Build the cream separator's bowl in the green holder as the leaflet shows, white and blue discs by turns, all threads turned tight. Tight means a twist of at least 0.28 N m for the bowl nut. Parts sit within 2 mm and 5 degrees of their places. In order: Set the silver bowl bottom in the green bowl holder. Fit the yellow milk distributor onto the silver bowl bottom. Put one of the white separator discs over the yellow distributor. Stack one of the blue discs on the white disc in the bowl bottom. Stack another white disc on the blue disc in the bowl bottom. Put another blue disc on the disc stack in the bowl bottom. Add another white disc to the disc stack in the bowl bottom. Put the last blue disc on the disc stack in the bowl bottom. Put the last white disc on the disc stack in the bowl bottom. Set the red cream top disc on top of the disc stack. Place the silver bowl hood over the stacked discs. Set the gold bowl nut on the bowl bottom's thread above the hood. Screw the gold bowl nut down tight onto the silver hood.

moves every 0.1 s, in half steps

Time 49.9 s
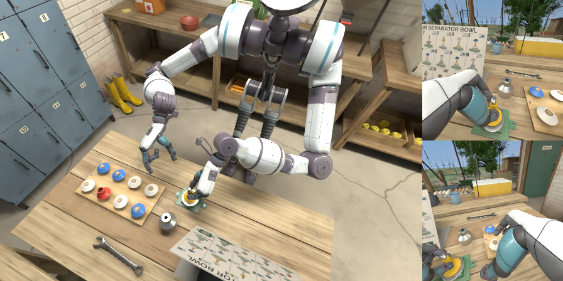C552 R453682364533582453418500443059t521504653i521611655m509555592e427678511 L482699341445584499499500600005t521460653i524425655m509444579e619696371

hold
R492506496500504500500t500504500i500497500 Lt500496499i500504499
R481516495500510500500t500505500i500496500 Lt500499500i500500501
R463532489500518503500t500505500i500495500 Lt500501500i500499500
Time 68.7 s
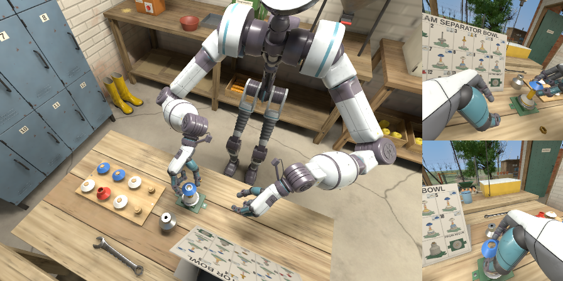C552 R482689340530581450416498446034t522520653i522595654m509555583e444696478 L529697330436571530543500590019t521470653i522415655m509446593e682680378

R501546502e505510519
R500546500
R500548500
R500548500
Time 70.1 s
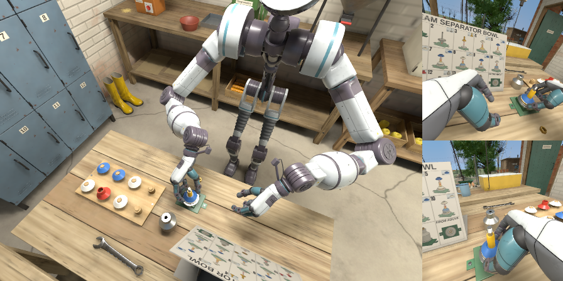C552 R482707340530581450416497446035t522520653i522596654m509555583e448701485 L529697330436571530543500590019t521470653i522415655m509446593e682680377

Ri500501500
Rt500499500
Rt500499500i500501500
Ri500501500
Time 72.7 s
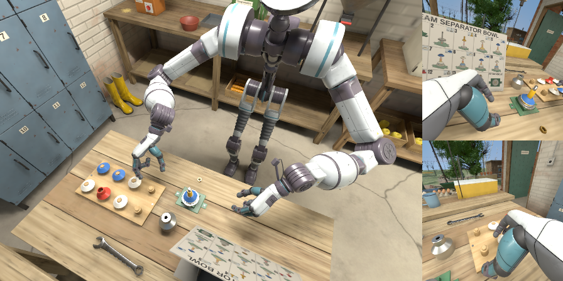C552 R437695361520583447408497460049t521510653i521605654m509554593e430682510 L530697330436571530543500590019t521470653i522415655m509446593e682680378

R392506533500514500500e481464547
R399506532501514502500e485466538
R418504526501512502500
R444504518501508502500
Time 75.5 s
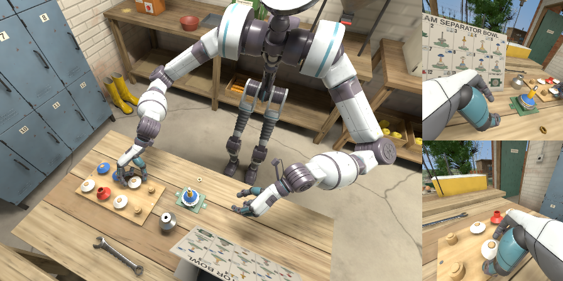C552 R418711358515583446405497469039t521517653i521597654m509554593e432684511 L529697330436571530543500590019t521470653i522415655m509446593e682680378

Rt500504500i500495500
Rt500503500i500496500
Rt500500499i500497500m500500499
Rt500503500i500496500m500500496
hold
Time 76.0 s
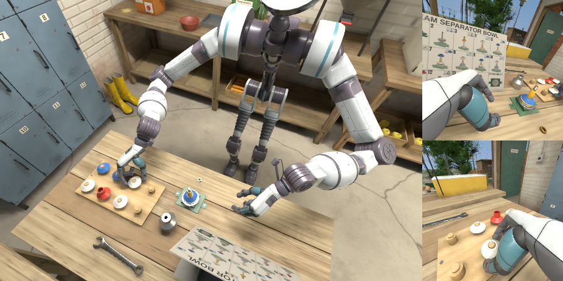C552 R418711358515583446405497469036t521519653i521595655m509555591e432684511 L529697330436571530543500590019t521470653i522415655m509446593e682680378

Rt501505500i501495500m500500496
Rt501506499m500500496
Rm500500496
Ri500495499m500500496
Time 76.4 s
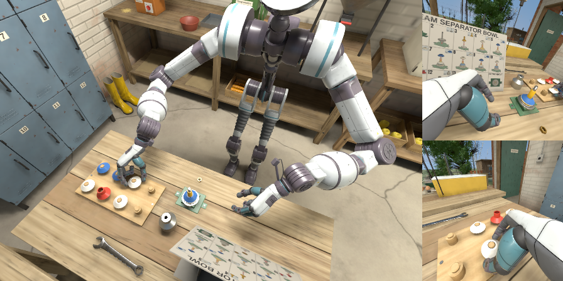C552 R418711358515583446405497469035t521520653i522595655m509555586e432684511 L529697330436571530543500590019t521470653i522415655m509446593e682680378

hold
hold
hold
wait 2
R502486499
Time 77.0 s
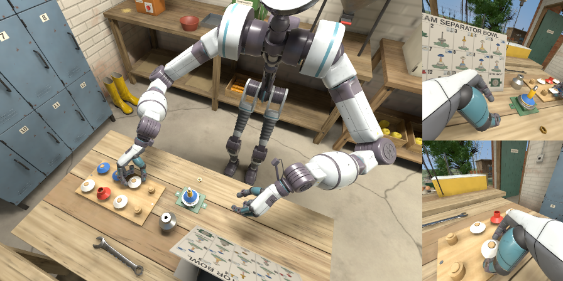C552 R418711358515583446405497469035t521520653i521595654m509555583e432684511 L529697330436571530543500590019t521470653i522415655m509446593e682680378

R502468499
R506444498
R512432495
R531428490500496500500e485482476
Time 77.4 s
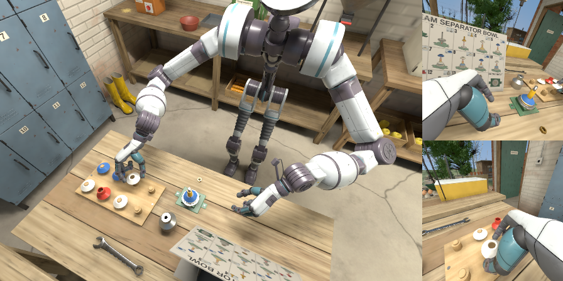C552 R420700358515583446405497469035t521520653i521595654m509555583e430682510 L529697330436571530543500590019t521470653i522415655m509446593e682680378

R551430483500494500500e487488469
R573432478502492499500e494496458
R586434473502490499500e501504445
R595444468500488500500e507508440
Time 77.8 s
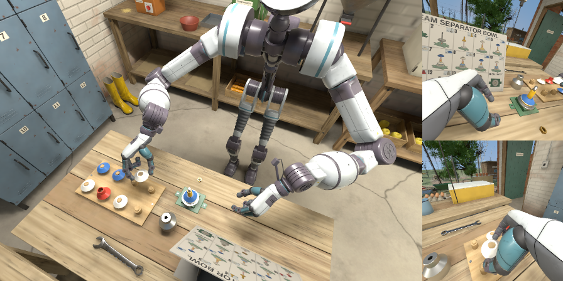C552 R435686353518583447407497463035t521520653i521595654m509555583e429681502 L529697330436571530543500590019t521470653i522415655m509446593e682680378

R604462466500488500500e513518437
R610478466500486500500e520524437
R613494464502486499500e526528434
R613504464502486499500e531530438
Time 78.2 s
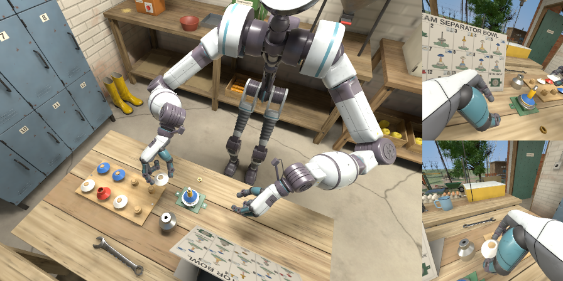C552 R457682347522583449411497455035t521520653i521595654m509555583e433685489 L529697330436571530543500590019t521470653i522415655m509446593e682680378

R611510465500488500500e535530439
R605516467500488500500e536530447
R595516471499488498500e534528451
R570514478500490497500e527520464
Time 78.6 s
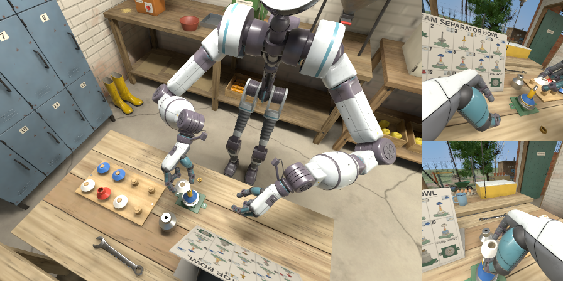C552 R478685341527583451415497448035t521520653i521595654m509555583e440691477 L530697330436571530543500590019t521470653i522415655m509446593e682680378

R545512486e518514478
R521504493500498500500
hold
hold
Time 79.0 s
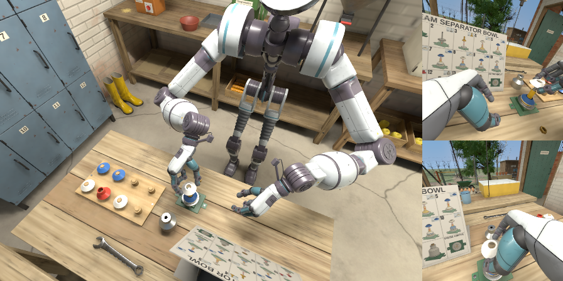C552 R482686340527583452415497447035t521520653i521595654m509555583e442693474 L529697330436571530543500590019t521470653i522415655m509446593e682680377

hold
R500500500
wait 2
R500506503t499505500i501494500
R501514504
R501526504
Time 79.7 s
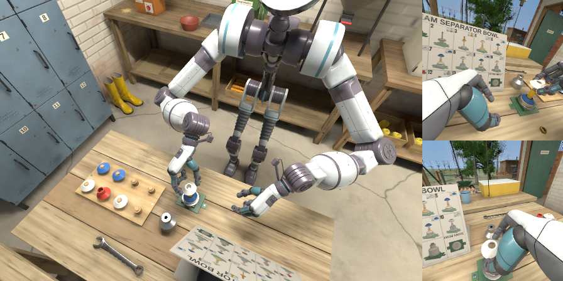C552 R482687340528583452415497447035t521519653i522594655m509555583e443693475 L529697330436571530543500590019t521470653i522415655m509446593e682680378

R500534503
R498542501
R500544500
R501546502
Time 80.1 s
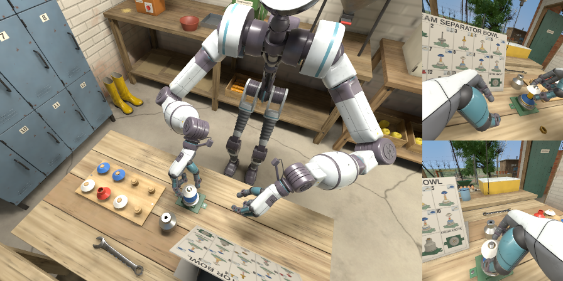C552 R482694340528583452415497447035t520519653i522594655m509555583e444696478 L529697330436571530543500590019t521470653i522415655m509446593e682680378

R501546502e505508522
R498542501e503506519
R498540501
R500532500
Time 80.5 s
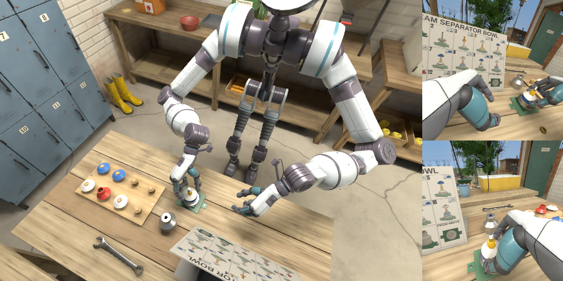C552 R482703340528583452415497447035t520519653i522594655m509555583e445698482 L530698330436571530543500590019t521470653i522415655m509446593e682680378

R499520498t501505499
R500510500
hold
hold
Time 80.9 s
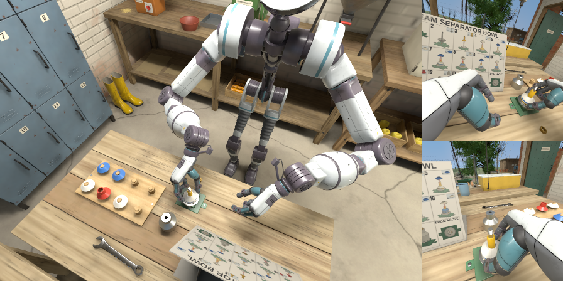C552 R482706340528583451415497447035t521519653i522594655m509555583e446699483 L529697330436571530543500590019t521470653i522415655m509446593e682680378

hold
Rt501503500i500497500
Rt500500501i500499500
Rt500499500i500501500
hold
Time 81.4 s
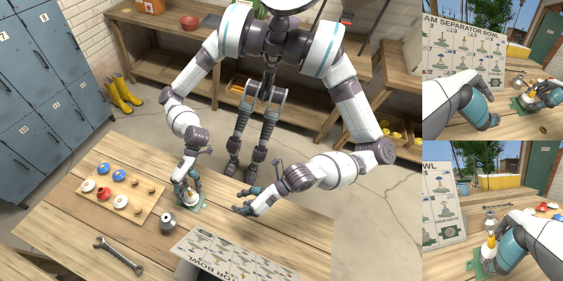C552 R482706340528583451415497447036t521518653i522595655m509555583e446699483 L529697330436571530543500590019t521470653i522415655m509446593e682680378

Rt500499500i500501500
Rt500499500i500501500
Rt500495500i500505500m500500501
Rt500493500i500509500m500500505
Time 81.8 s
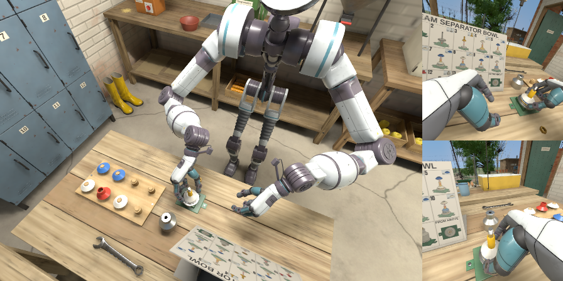C552 R482706340528583451415497447038t521517653i522596655m509555583e446699483 L529697330436571530543500590019t521470653i522415655m509446593e682680378

Rt500495500m500500507
Rm500500506
Ri500501500m500500504
Rm500500503
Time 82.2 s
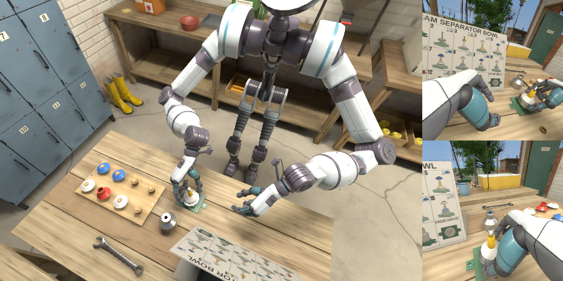C552 R482706340528583452415497447048t521511653i522605655m509554592e446699483 L529697330436571530543500590019t521470653i522415655m509446593e682680378

hold
hold
R498494504
R495484509
R488466520
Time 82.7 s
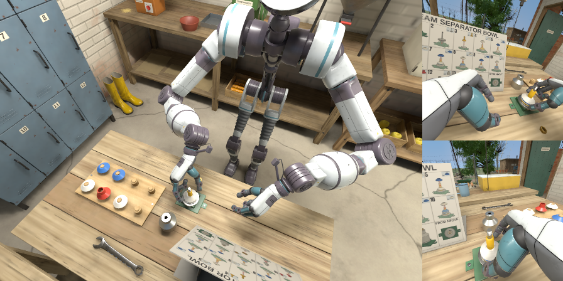C552 R482704342528583451415497447048t521511653i522605655m509554593e446698484 L529697330436571530543500590019t521470653i522415655m509446593e682680378

R481446531e472474516
R469436538e462466523
R458442543500502500500e462464532
R441462541500506500500e465468542
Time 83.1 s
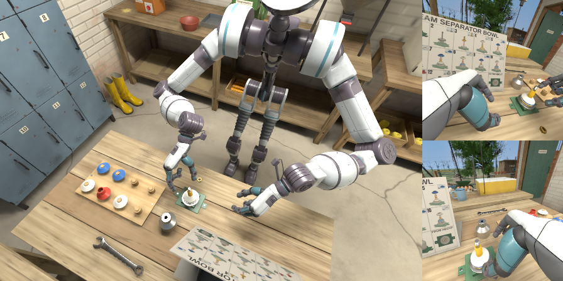C552 R475693349527583451415497448048t521511653i522605655m509554593e439693488 L530697330436571530543500590019t521470653i522415655m509446593e682680378

R425480539500510500500e467468551
R410496536500512500500e469468560
R400504536500512500500e471466565
R394508538500514500500e474466569
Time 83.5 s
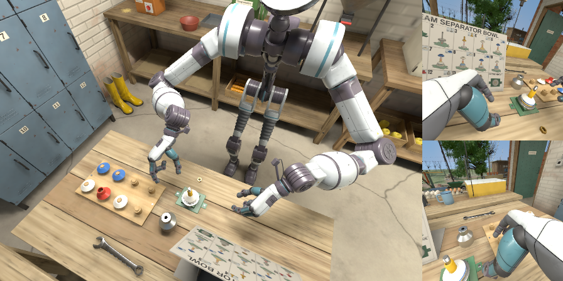C552 R456692356523583449411497455048t521511653i522605655m509554593e433686500 L530697330436571530543500590019t521470653i522415655m509446593e682680378

R393508540500514500500e475464567
R393508540500514500500e477462563
R393506540500514500500e480462561
R393506540500516500500e482462557
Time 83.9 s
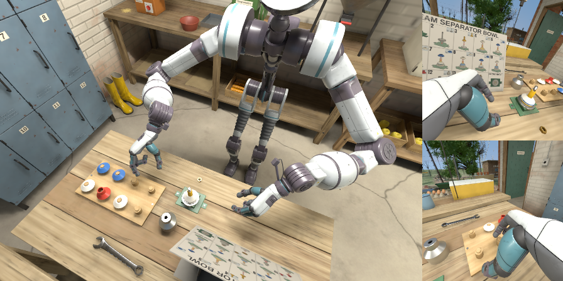C552 R434694364518583447407497464048t521511653i522605655m509554593e428678513 L530697330436571530543500590019t521470653i522415655m509446593e682680378

R393506540498516501500e484462552
R393508540498516501500e486462548
R393508540498516501500e487464544
R396506537500514500500
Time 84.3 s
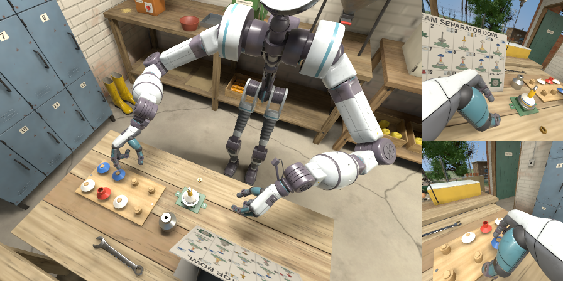C552 R412696372513582445403497474048t521511653i522605655m509554593e425671523 L530697330436571530543500590019t521470653i522415655m509446593e682680377

R403508534500514500500
R421504527500512500500
R446504519
R469502513501504502500
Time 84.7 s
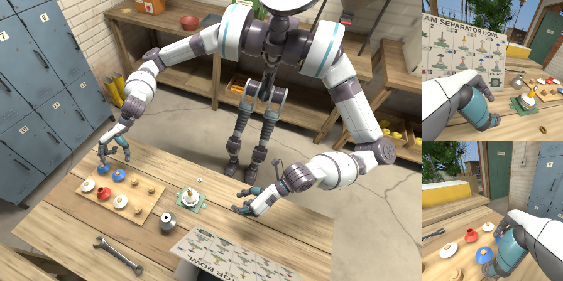C552 R397697377510582444402498480048t521511653i522605655m509554593e424666528 L529697330436571530543500590019t521470653i522415655m509446593e682680377

hold
hold
hold
hold
hold
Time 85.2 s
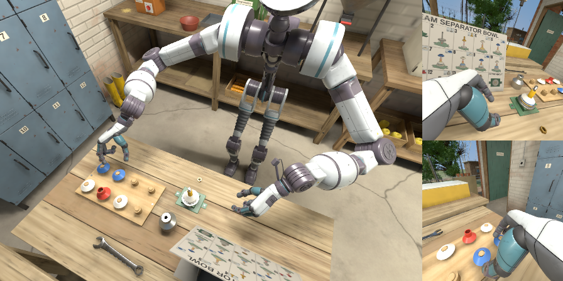C552 R396697377509583444402497481048t521511653i522605655m509554593e423666528 L530697330436571530543500590019t521470653i522415655m509446593e682680377

R500504497
R501512492
R503524485e507516486
R503534479e510524481
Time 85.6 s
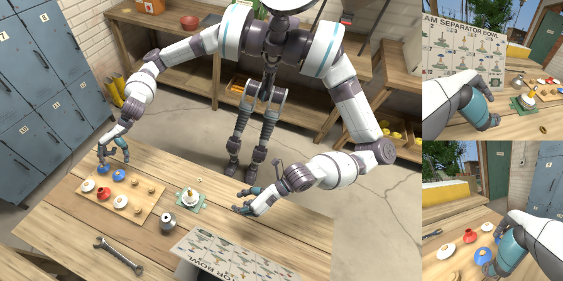C552 R396698376509583444402497481048t521511653i522605655m509554593e424668527 L530697330436571530543500590019t521470653i522415655m509446593e682680377

R504542473e514532476
R504550471e515540472
R503542472e514536473
R502536477e512530477
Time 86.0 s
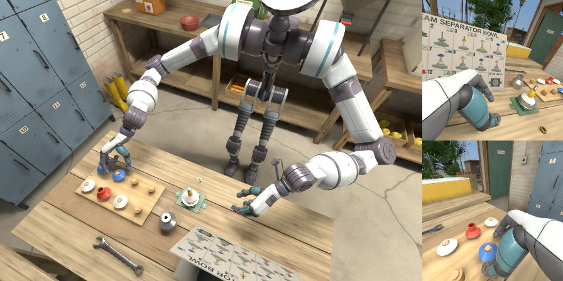C552 R397708370509583444402498481048t521511653i522605655m509554593e427675521 L529698330436571530543500590019t521470653i522415655m509446593e682680378

R502524483e510520484
R501516489e507512489
R501508494e503506495
Re502504499
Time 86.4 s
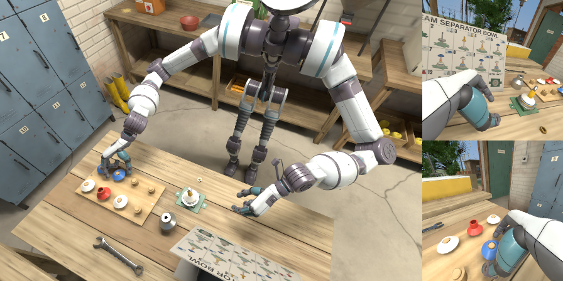C552 R397711367509583444402497481048t521511653i522605655m509554593e428677519 L530697330436571530543500590019t521470653i522415655m509446593e682680378

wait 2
Rt501504500i500498499
R501500502t501508500i500495499
Rt501510500i500492500
Rt500504500i500495500
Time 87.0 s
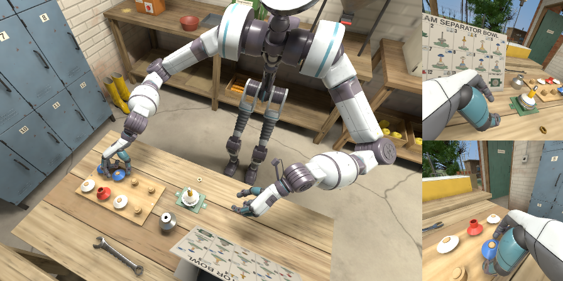C552 R398712367509583444402497481039t522518653i522600654m509554593e428678519 L529697330436571530543500590019t521470653i522415655m509446593e682680378

Rt500503500i500495500
Rt500503500i500495500
hold
Rt500501500i500498500
Rt500503500i500497500m500500496
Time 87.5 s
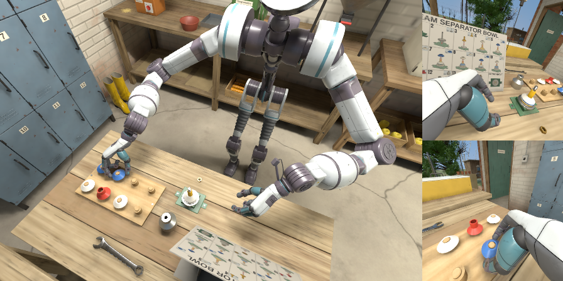C552 R398711367509583444402497481035t522520653i521595655m509554593e428678519 L529697330436571530543500590019t521470653i522415655m509446593e682680378

hold
Rt500506499i501495499m500500496
Rm500500496
Rm500500496
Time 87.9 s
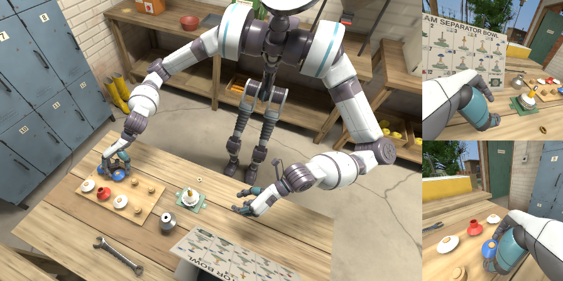C552 R398711367509583444402497481034t522521653i522595654m509555587e428678519 L529697330436571530543500590019t521470653i522415655m509446593e682680378

Ri500495500m500500496
Rt500505500m500500497
hold
hold
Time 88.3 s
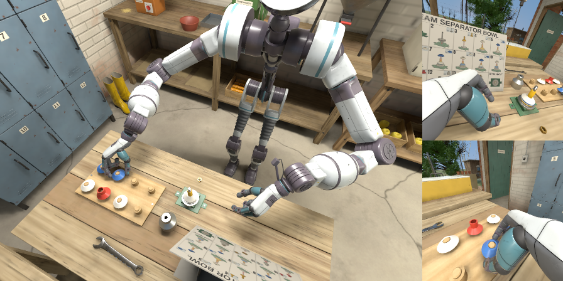C552 R398711367509583444402497481034t522521653i521595655m509555583e428678519 L529697330436571530543500590019t521470653i522415655m509446593e682680378

hold
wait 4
R500486500
R500470500
R504448499
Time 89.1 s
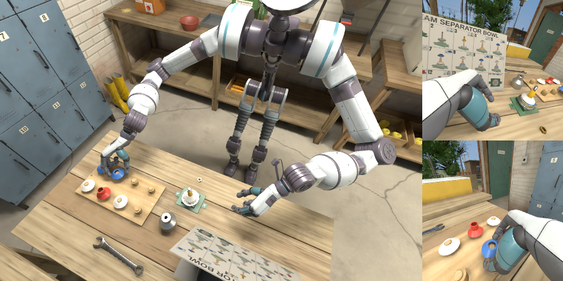C552 R398708367508582444402497481034t521521653i521595655m509555583e428677519 L529697330436571530543500590019t521470653i522415655m509446593e682680378

R513438497e485478494
R529434489500498500500e487482487
R550440482500496500500e491492479
R572444474500494500500e497504468
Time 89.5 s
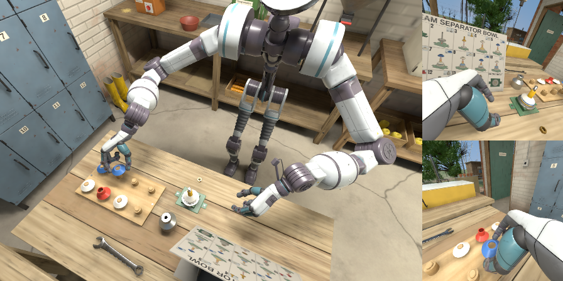C552 R405695365509582444402497479034t521521653i521595655m509555583e425674516 L529697330436571530543500590019t521470653i522415655m509446593e682680378

R585442471500494500500e500510459
R594442466500494500500e503514448
R601456465502494499500e508520441
R604466463502492499500e513526437
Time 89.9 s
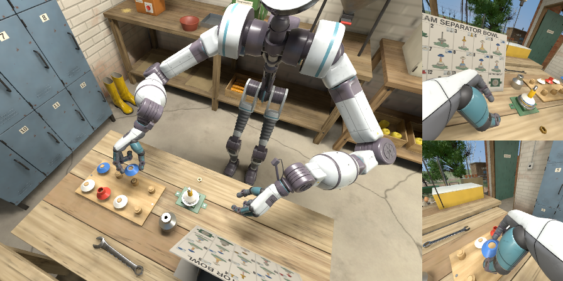C552 R425684359511582444403497475034t521521653i521595655m509555583e426677507 L529697330436571530543500590019t521470653i522415655m509446593e682680378

R607478463500492500500e519530435
R609490462500492500500e523534434
R610496461500492500500e526536431
R610504461502492499500e531536430
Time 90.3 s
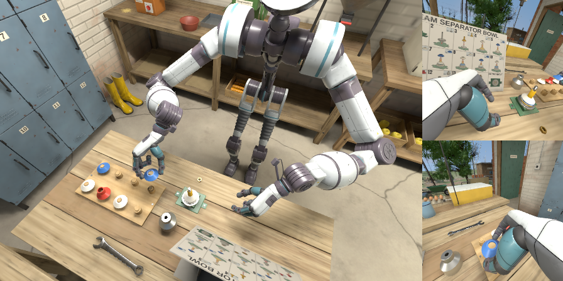C552 R447682352514582445405496470034t521521653i521595655m509555583e431683493 L529697330436571530543500590019t521470653i522415655m509446593e682680378

R610506461500492497500e536536431
R610508461499492498500e539534431
R609514462500492500500e542534434
R603514464500492500500e543532436
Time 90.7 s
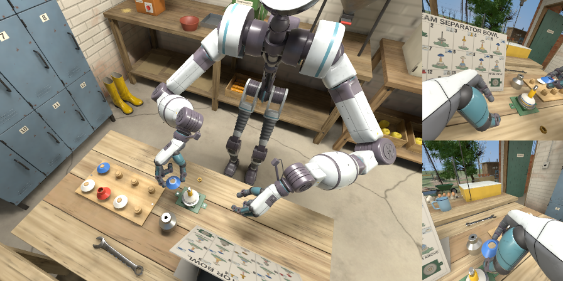C552 R469684344517582446406497465034t521521653i521595655m509555583e439690479 L529697330436571530543500590019t521470653i522415655m509446593e682680378

R591512469500492500500e541526443
R569512477502494499500e531520459
R544508484e520510473
R521502493499498498500e509504490
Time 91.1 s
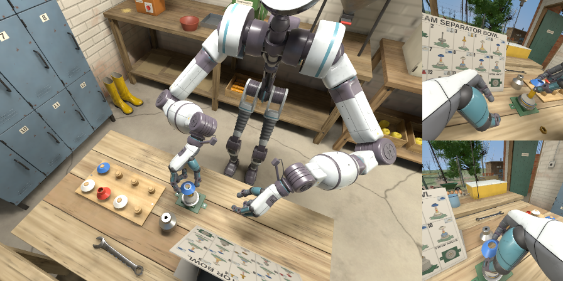C552 R482685340519582447407497462034t521521653i521595655m509555583e445694470 L530697329436571530543500590019t521470653i522415655m509446593e682680377

R507504499
hold
hold
hold
hold
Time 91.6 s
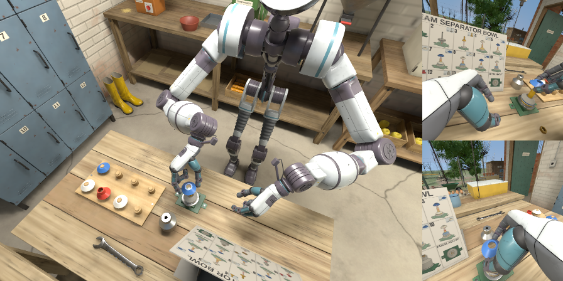C552 R482686340520582446408497462034t521521653i521595655m509555583e446695470 L529697330436571530543500590019t521470653i522415655m509446593e682680378

R500506503
R501512504
R501524504
R500532503
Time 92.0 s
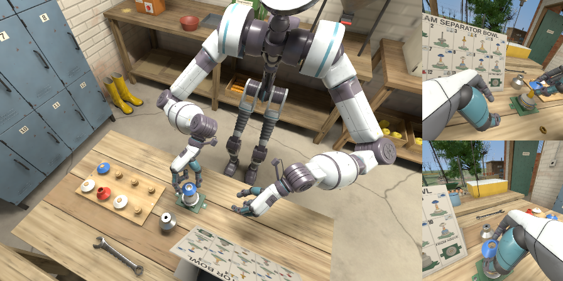C552 R482689341520582447408497462034t521521653i521595655m509555583e446696472 L529697330436571530543500590019t521470653i522415655m509446593e682680378

R498540501
R500542500
R500544500e503508516
R500542500e503506516
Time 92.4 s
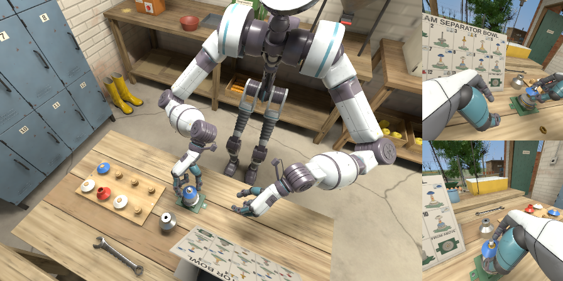C552 R482697340520582446408497462034t521521653i521595655m509555583e447698475 L530697330436571530543500590019t521470653i522415655m509446593e682680377

R498540501e503506516
R500536500
R500530500
R500520500
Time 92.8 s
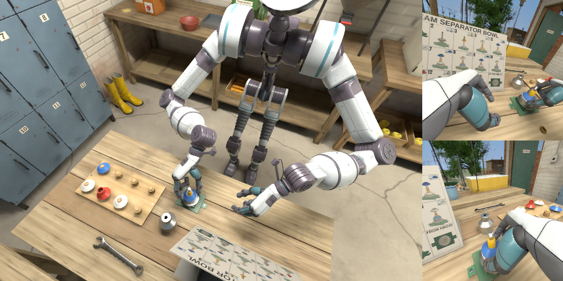C552 R482704340520582446408497462034t521521653i521595655m509555583e448700478 L529697330436571530543500590019t521470653i522415655m509446593e682680377

hold
R500502500501500502500
hold
R500500500
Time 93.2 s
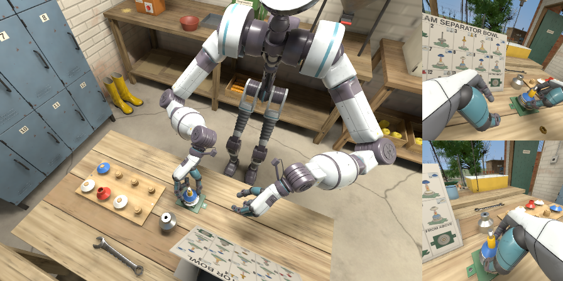C552 R482705340519582447408497462034t521521653i521595655m509555583e448700479 L529697330436571530543500590019t521470653i522415655m509446593e682680377

hold
hold
Rt500502500i500497500
Rt499500500i500500501
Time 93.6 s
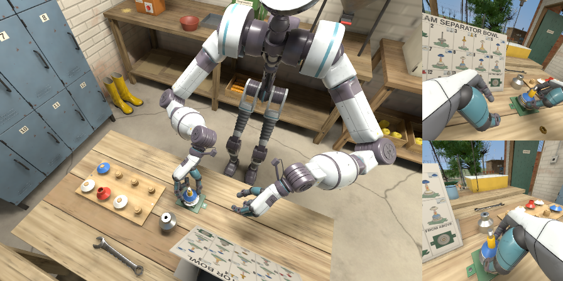C552 R482705341519582447408497462034t521520653i521595655m509555583e448700479 L529697330436571530543500590019t521470653i522415655m509446593e682680377

Rt500499500i500501500
hold
Rt500499500i500501499
Rt500498500i500501500
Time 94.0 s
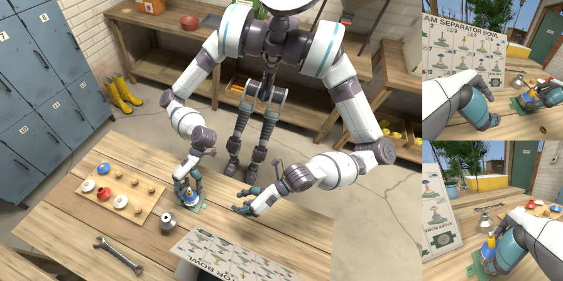C552 R482705341519582447408497462036t521519653i521597655m509555583e448700479 L529697330436571530543500590019t521470653i522415655m509446593e682680377

Rt500494500i500505500m500500501
Rt500493500i500508500m500500505
Ri500506500m500500507
Rm500500507
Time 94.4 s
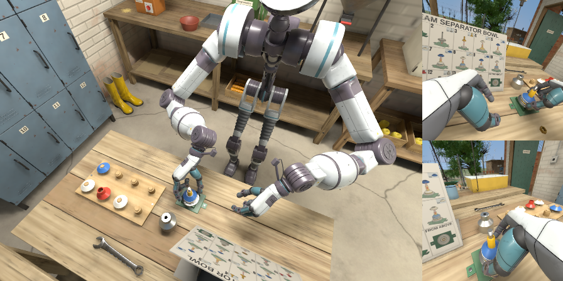C552 R482705341519582447408497462046t521512653i521604655m509554589e448700479 L529697330436571530543500590019t521470653i522415655m509446593e682680377

hold
Rm500500503
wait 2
R498494504
R496484511
